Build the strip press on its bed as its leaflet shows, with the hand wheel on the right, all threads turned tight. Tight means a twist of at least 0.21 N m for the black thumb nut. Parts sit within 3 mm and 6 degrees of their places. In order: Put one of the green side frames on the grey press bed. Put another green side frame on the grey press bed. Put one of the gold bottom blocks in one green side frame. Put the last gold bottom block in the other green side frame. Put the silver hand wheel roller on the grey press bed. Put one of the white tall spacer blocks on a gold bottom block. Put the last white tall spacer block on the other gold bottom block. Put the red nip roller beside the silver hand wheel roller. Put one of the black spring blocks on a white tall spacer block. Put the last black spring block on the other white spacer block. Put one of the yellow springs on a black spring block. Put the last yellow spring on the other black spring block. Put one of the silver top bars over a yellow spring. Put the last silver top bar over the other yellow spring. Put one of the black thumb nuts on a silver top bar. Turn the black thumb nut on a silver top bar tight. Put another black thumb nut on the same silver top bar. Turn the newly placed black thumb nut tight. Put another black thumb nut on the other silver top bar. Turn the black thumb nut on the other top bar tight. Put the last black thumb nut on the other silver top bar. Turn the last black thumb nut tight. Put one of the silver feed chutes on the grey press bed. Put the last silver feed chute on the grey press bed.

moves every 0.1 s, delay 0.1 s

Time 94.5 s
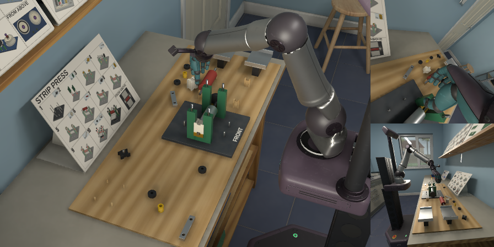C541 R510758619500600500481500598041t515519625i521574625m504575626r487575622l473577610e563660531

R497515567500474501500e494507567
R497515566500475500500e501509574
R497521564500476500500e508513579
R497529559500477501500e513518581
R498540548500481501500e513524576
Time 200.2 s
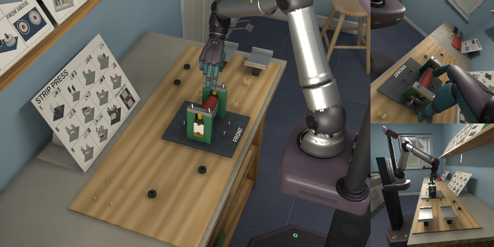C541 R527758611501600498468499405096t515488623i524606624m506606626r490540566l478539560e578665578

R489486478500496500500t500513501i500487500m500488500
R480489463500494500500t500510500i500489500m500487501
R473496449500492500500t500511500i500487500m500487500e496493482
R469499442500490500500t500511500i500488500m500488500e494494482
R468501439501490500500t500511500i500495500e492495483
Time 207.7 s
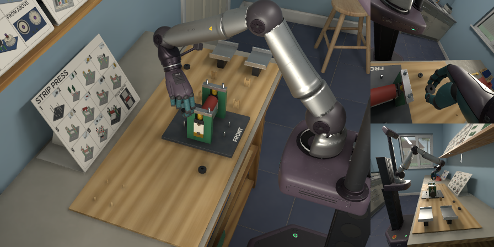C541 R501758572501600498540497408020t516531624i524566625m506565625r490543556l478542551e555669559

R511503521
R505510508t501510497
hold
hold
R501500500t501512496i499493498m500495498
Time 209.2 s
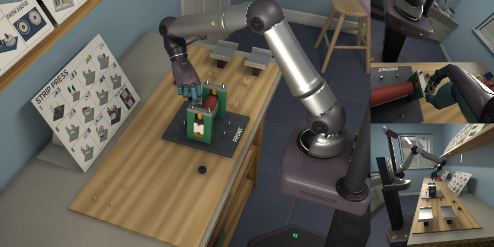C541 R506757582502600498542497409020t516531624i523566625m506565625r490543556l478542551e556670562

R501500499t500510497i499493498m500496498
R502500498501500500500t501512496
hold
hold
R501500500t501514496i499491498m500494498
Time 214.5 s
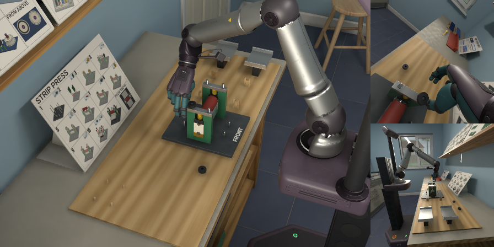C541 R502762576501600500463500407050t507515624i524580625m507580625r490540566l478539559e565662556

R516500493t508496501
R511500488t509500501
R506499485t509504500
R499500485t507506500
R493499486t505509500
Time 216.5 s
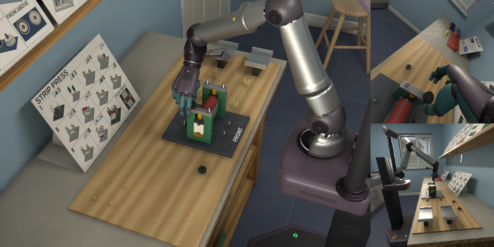C541 R505762576501600500463500407059t512506624i524580625m507580625r490540566l478539559e566661556

R502499499t502506500
R505499496t502506500
R508499491t502507500
R508499487t503508500
R505499484
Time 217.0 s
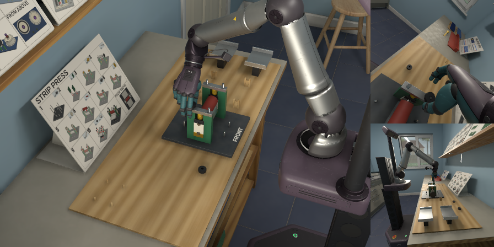C541 R506762576501600500463501407057t513509624i524580625m507580625r490540566l478539559e567661556

R498500484t503510499
R492500486t501511499
R487499490
R485499495t496508500
R484499503t493505500
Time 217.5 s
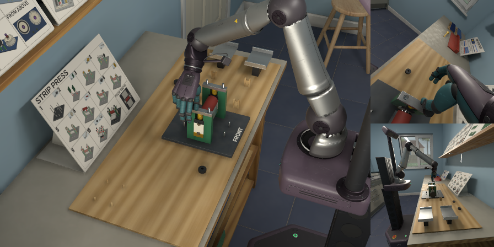C541 R505762570501600500462500407047t522518624i524580625m507580625r490540566l478539559e568660554

R486500509t491500500
R491501514t491496500
R497501516t492492500
R504500516t495489501
R510500514t498488501
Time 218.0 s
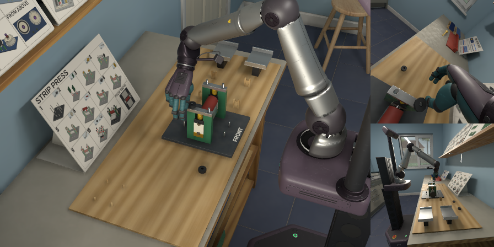C541 R500762574501600500463500407043t510522623i524580625m507580625r490540566l478539559e564662556

R514500510t501488501
R517500505t504489501
R517500498t506492501
R516500493t508496501
R511500488t508500500
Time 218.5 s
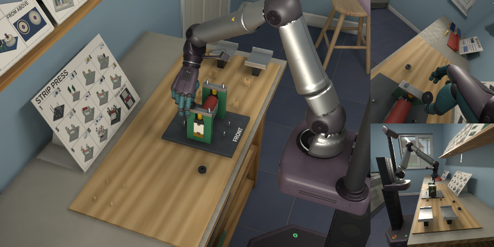C541 R505762576501600500463500407059t512506624i524580625m507580625r490540566l478539559e567661555

R505499486t506504500
R498499486t504506500
R493499488t502507500
R488499491t499508500
R486499496t496509500
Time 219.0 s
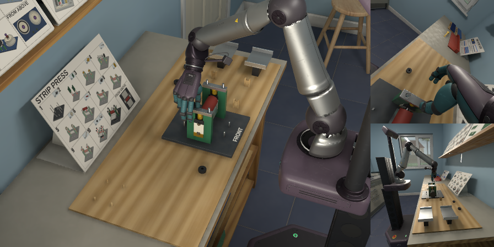C541 R506762571501600500462501407059t521507624i524580625m507580625r490540566l478539559e568660553

R484500502t494510500
R485500508t492508500
R489501513t490503500
R495501517t487496500
R503501518t486491500
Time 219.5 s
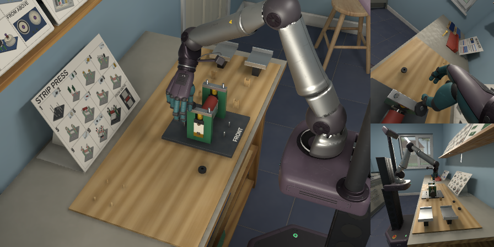C541 R500762572501600500462501407039t519526623i524580625m507580625r490540566l478539559e564662555

R509501517t488487500
R515500512t494485501
R517500506t500486501
R513499502t503490501
Rt506495500
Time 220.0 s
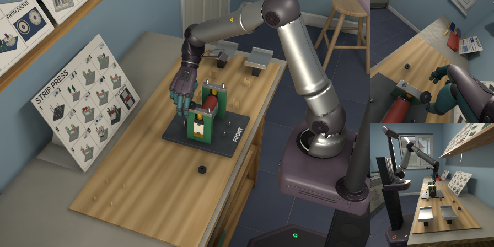C541 R504762576501600500463500407055t506510624i524580625m507580625r490540566l478539559e565662556

Rt507499500
Rt506503500
Rt504506501
R502500500
R505500496t502506500
R509500492t502507500
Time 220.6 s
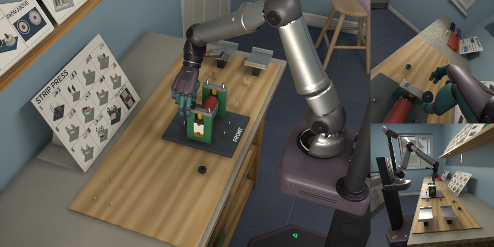C541 R505762577501600500463500407056t513509624i524580625m507580625r490540566l478539559e566661556

R509500487t503507500
R506499485t504509500
R499499484t503510500
R493499486t501510500
R488499490t499510499
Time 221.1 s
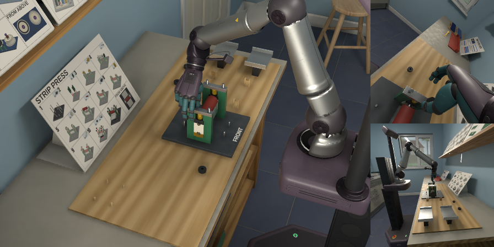C541 R507762572501600500463501407055t519510625i524580625m507580625r490540566l478539559e568660553

R485499493t496509499
R483500492t493507499
R483500493t491502500
R483500504t492498500e491507507
R485499517t498495500
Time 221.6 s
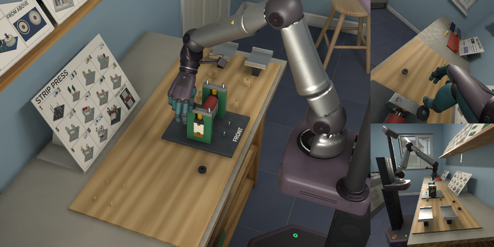C541 R501762569501600500462501407044t516521624i524580625m507580625r490540566l478539559e566661553

R495499528t501494500
R508499531t502495501
R523497527t501497501
R531496520500496501500t501505500i500495500m500495500
R526496511500477500500
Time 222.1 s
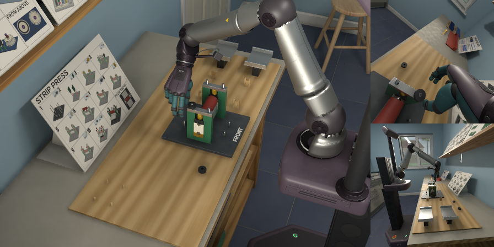C541 R500762578501600500463500407051t515514624i524580625m507580625r490540566l478539559e563663558

R515498504500455500500i500495500m500495500
R504499501500439500500t500504500i500495500m500495500
R500500500500437500500i500495500m500495500
R500499499500454499500t500503500e481514505
R501499499t500503500
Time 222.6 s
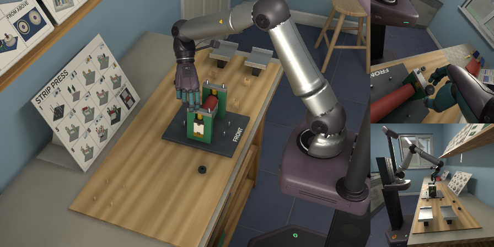C541 R506761581500600500522500402036t515521624i524572625m506572625r490540566l478539559e558668561

R501499500500492499500t500509498i499496499m500496499r500500498l501501498
Rt500502500i500498500m500498500r500500499l501500500
R501500500t501511498i499494499m500494498r500500498l501500499
Rt500501501i500497501m500496501r500500501l500500501
Rt499498501i500497501l500500501
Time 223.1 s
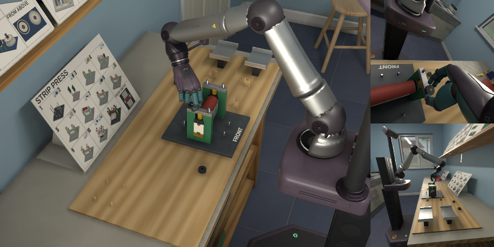C541 R506761581500600500542500409023t516529623i523566625m506566624r490540565l479539558e556669562

Rt500502500i500501500m499500500
Rt501516496i499494498m499495497r500500498l500500499
Rt502525491i499490496m499490495r500500497l501500497
hold
Rt502522492i499489497m500488496r500500497l501501497
Rr500500497
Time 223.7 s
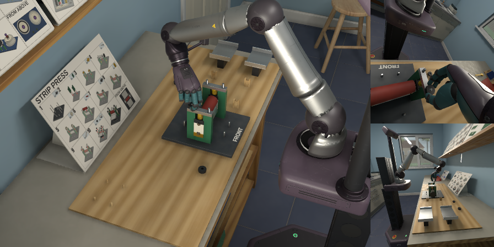C541 R506761581501600500542500409019t516531623i524564624m505565624r490540563l479539557e556669562

Rt501520493i498490497m500489496l500500498
Rt501519494i498492498m500491497r500500497l500500498
R501499499500503500500t501520493i498491497m500490496l500500498
R501499499500521501500t502528489i498487495m500487494r500501497l500501498
R501499499500542501500t502529488m500486494l500501498
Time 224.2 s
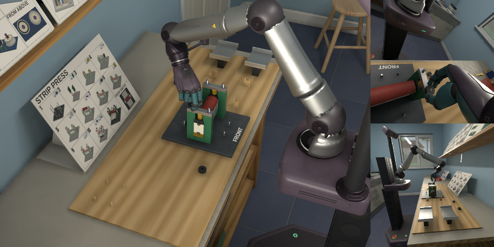C541 R506761581501600500540500409019t515530624i523563625m506564625r490540559l479540553e556669562

R501499499500558501500t503531488i498485495m500485494r500501498
R501499500500564500500r500501499l500501499
R500499500500565500500m499485494r500501499l500501499
R500499500500565500500
R501499500500564500500
